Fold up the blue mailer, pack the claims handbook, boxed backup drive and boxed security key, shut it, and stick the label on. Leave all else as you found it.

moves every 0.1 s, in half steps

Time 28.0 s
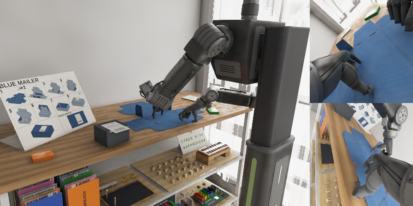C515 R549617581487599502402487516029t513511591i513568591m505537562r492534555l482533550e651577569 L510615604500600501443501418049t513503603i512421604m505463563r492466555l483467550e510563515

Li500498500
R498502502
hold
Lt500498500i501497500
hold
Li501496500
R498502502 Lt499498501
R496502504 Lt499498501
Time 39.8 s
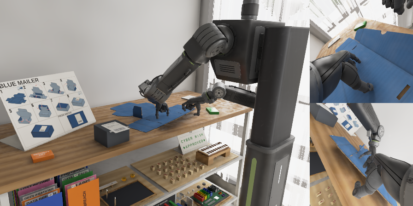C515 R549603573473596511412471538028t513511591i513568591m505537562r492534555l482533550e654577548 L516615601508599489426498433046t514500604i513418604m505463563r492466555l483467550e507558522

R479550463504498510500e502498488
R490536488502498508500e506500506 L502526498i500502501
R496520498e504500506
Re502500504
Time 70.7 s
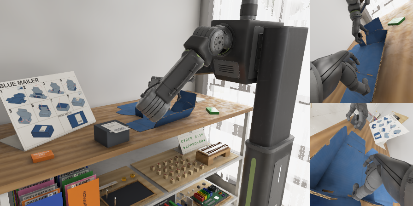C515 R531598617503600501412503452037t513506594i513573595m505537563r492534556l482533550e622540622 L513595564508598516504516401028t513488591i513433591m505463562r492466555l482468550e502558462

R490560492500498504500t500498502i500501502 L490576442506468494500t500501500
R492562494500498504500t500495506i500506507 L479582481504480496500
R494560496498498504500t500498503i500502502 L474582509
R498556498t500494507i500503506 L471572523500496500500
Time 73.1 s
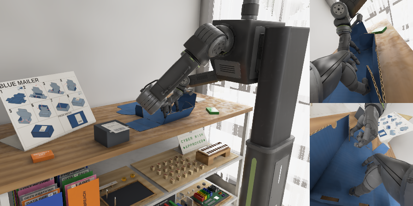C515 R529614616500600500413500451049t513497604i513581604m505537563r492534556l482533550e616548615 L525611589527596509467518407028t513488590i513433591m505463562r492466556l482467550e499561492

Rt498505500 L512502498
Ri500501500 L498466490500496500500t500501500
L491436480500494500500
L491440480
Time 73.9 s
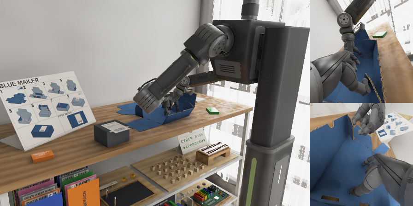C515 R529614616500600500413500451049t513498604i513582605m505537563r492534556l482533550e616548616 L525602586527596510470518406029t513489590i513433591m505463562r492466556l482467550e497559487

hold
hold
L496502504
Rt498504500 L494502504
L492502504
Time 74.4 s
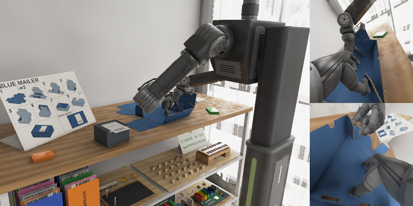C515 R529614616500600500413500451049t513498604i513581605m505537563r492534556l482533550e616549615 L525602586527596509470518406029t513489590i513433591m505463562r492466556l482467550e497559488

Ri500499500 L494502504
hold
hold
Ri500499500
Rt498505500 L498498500
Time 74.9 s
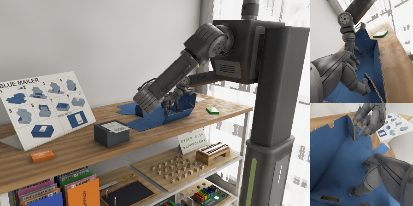C515 R529614616500600500413500451049t513498604i512581605m505537563r492534556l482533550e616549615 L524602586527596509470518406029t513489590i513433591m505463562r492466556l482467550e497558488

L496470492500496500500
Rt498506500 L491436478500492500500t500501500
L471416467500490502500
Rt498507500 L448420458498492504500
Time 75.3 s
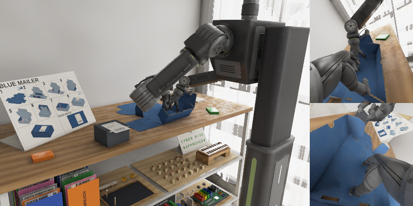C515 R529614616500600500413500451049t513498604i512582604m505537563r492534556l482533550e616548615 L522591582525596511474518405029t513490591i513433591m505463562r492466556l482467550e494555484

Ri500498500 L418446453498494508500t500499500
Rt499508500 L396472448498494510500t500499500
L382496445498494512500
Rt499509501 L378512443498494512500
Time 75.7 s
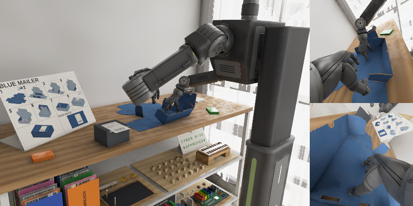C515 R529614616500600500413500451049t513498604i513582604m505537563r492534556l482533550e616548616 L504586573519598511476515404028t513489591i513433591m505463562r492466556l482467550e488547474

Ri500497501 L380528445498494512500
Rt499510500 L384544447497492514500
L392564452497492514500
Rt499511500 L404582456497492514500
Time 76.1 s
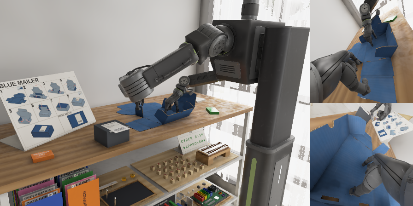C515 R529614616500600500413500451049t513498604i512582604m505537563r492534556l482533550e616548616 L484594563511599511479513403028t513489591i513433591m505463562r492466556l482467550e487542467

Ri500497501 L423604465497494514500
L445616476497494514500
Rt499511500 L468604489500494512500
Ri500496501 L486582495
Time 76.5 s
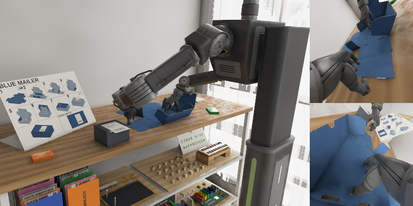C515 R529614616500600500413500451048t513498604i512582604m505537563r492534556l482533550e616548616 L475612559504599511482511402028t513489591i513433591m505463562r492466556l482467550e490547467

L496556502500498506500
Ri500495501 L502540504
L506522510
L509510514
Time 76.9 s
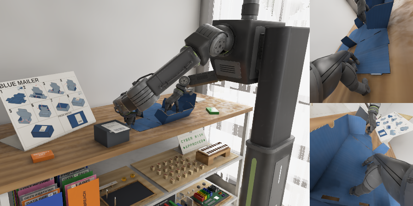C515 R529614616500600500413500451048t513498604i512582604m505537563r492534556l482533550e616548616 L475618560502599511482511402028t512489591i513433591m505463562r492466556l482467550e492550469

L511504516
Ri501494501 L511504514t501501500
Ri501494502 L510504512
L508504510502500498500
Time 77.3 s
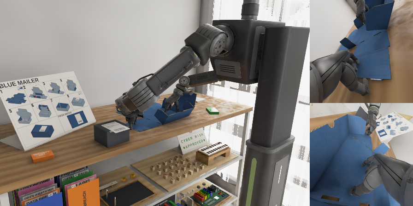C515 R529614616500600500413500451048t513498604i513582605m505537563r492534556l482533550e616548616 L477618561501599510482511402029t512489590i513433591m505463562r492466556l482467550e492551470

L504500510514500497500
Ri500493501 L500496508528500493500
L498492506534500493500
L498488506532500493500
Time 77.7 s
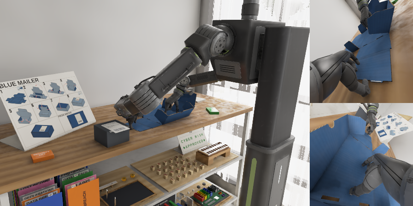C515 R529614615500600500413500451048t513498604i512581605m505537563r492534556l482533550e616549615 L477616562505597525482525405030t512491591i513433591m505463562r492466556l482467550e495553468

Ri501493501 L500480506
L502474506508502498500t502498499e494490490
L506466510500506500500t502497499
L510462512494510500500
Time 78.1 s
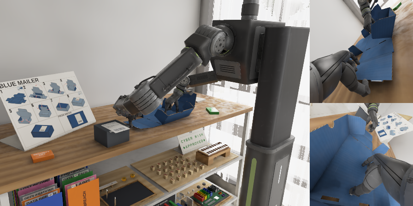C515 R529614615500600500413500451048t513498604i512581605m505537563r492534556l482533550e616549616 L477612563506595530480530407030t512491591i513433591m505463562r492466556l482467550e495552466

L513460517494512500500t502497499
L517462519494512500500
L510464512496510500500t502497499
Ri501493500 L496472500494506500500t502497499
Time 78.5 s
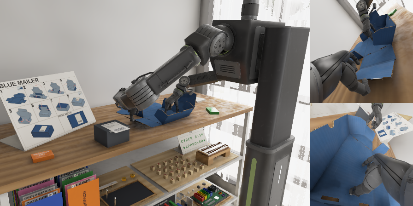C515 R529614615500600500413500451048t513498604i512581605m505537563r492534556l482533550e616549616 L479605564507596526474527407028t513489590i513433591m505463562r492466556l482467550e492548466

L482500487492502502500
L475530479488498502500
Ri501493501 L477548483488496502500t499501500
L484546491490494502500t499502500
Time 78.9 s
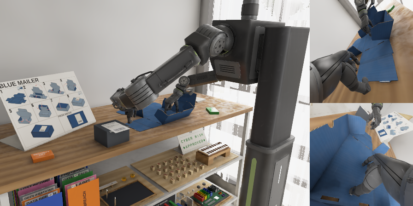C515 R529614616500600500413500451048t513498604i513581604m505537563r492534556l482533550e616548616 L476609561506598520475521406027t514487590i513433591m505463562r492466556l482467550e491548466

L494532500
Ri501492502 Lt499501500
L498506502
hold
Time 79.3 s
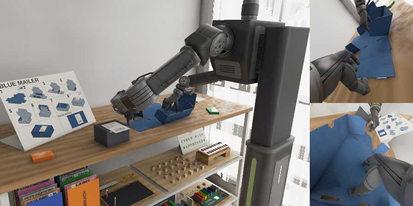C515 R529614616500600500413500451048t513498604i513581604m505537563r492534556l482533550e616548616 L475612560505598519476519405028t513488590i513433591m505463562r492466556l482467550e492549467

Ri500492502
L498504502
L500516506494496502500
L500530508488492502500
L504534512486488503500
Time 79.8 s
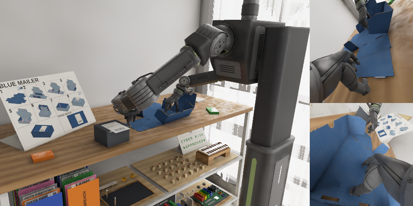C515 R529614616500600500413500451048t513498604i512581605m505537563r492534556l482533550e616549616 L475615561504599515479515404028t513488590i513433591m505463562r492466556l482467550e492549468

Ri501492501 L505532514488490504500
L509520514492494502500
L509510514
L509504514498498500500
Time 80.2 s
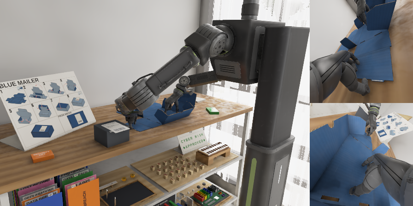C515 R529614616500600500413500451048t513498604i513581605m505537563r492534556l482533550e616549616 L477618562502599510482511402028t512489590i513433591m505463562r492466556l482467550e492551471

L510504512
L508504512t502500500
hold
Lt504498500
Ri501492500
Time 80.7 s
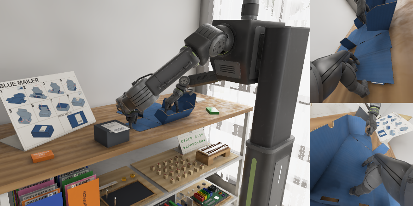C515 R529614615500600500413500451048t513498604i512580605m505537563r492534556l482533550e616549615 L477618563502599510482510402031t510491591i513433591m505463562r492466556l482467550e492551471

Lt505497499
L504504508502500498500t505496499
Ri501493501 L504502508514500497500
L504496510530500495500t506496499
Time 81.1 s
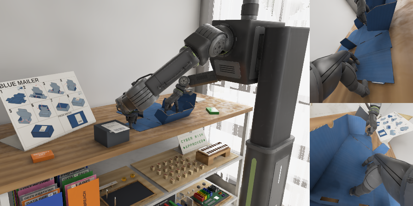C515 R529614615500600500413500451048t513498604i512580604m505537563r492534556l482533550e616549615 L477617563502599512482512402031t511491591i513433591m505463562r492466556l482467550e492551471

Ri501493502 L502490510532500495500
L502486510526498495500t506495498
L506480512516500497500t506494497
L509476514508502498500
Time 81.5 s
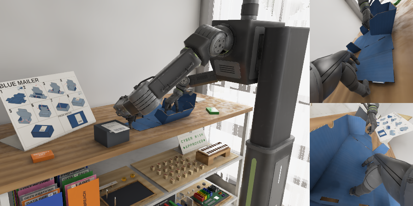C515 R529614615500600500413500451047t513498604i512580605m505537563r492534556l482533550e616549615 L477615563505596527482527405031t512492592i513433591m505463562r492466556l482467550e495553467

L511470516504506498500t505493496
Ri502494501 L515468521500508498500e486484501
L519464523500508498500t505492496
L523464525498510498500t505493496
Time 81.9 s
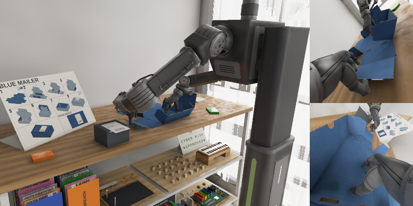C515 R529614615499600500413500451047t512499604i512579605m505537563r492534556l482533550e617549615 L478609564506596527478528407029t513489590i513433591m505463562r492466556l482467550e492550467

Ri502496501 L519466521498510498500
L510474512496508500500
L492492498494504500500
Ri502495502 L475510481492498502500t500502500
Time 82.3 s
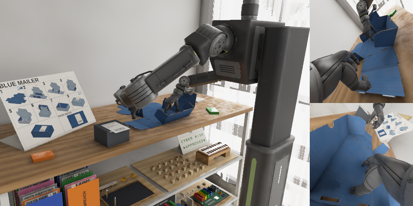C515 R529614616500600500413500451046t513500604i513581605m505537563r492534556l482533550e616549616 L480604566507597525473526407022t517482588i513433591m505463562r492466556l482467550e490547467

L471534477490496502500t497506502
L479552483488494504500t496506502
Ri502495501 L488548494
hold
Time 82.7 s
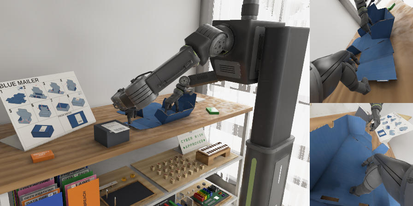C515 R529614616499600500413499451046t513500604i513581605m505537563r492534556l482533550e617549616 L476610562505598519475520405028t514488590i513433591m505463562r492466556l482467550e491548468

Rt499508501i502495500
hold
hold
L498516502494494500500
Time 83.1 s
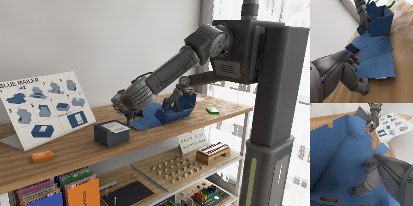C515 R528614616499600500413500451047t513499604i513579605m505537563r492534556l482533550e616549616 L475612562505598519475519405028t513488590i513433591m505463562r492466556l482467550e491549468

L500530502488490502500
Ri501497501 L502538506486488503500
L506534508488490504500
Ri501498501 L508520512492492502500
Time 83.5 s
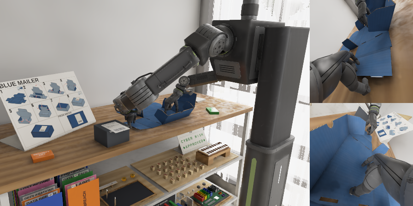C515 R528614616499600500413499451047t513499604i513579605m505537563r492534556l482533550e616549616 L476617562502599512481512403028t513488590i513433591m505463562r492466556l482467550e491550471

L510510510
L510504512
L510502512502500500500
L508498512516502497500t501500500i500499501
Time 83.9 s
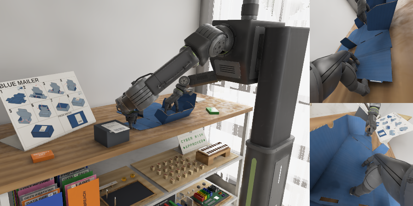C515 R529614615499600500413499451047t513499604i512579605m505537563r492534556l482533550e616549615 L477618563502599511483511402029t512489591i513433591m505463562r492466556l482467550e492550471

Ri502499501 L506494512530502493500
L504488510532500493500
Ri502500500 L504484510526498495500t503498500
L506480510516500499500t504497499
